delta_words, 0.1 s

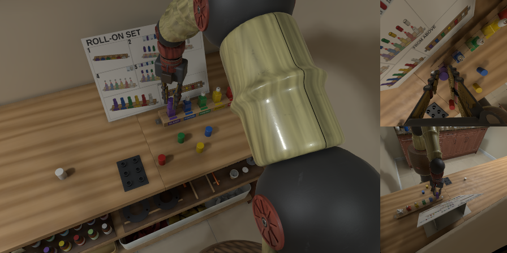R -26 692 592, 0 100 0, 96 0 -27, 24. Base. Camera 796, 5 82 57, 100 -6 0

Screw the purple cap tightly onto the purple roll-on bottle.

R right 1 down 1 cw 22 close 9 B500500500
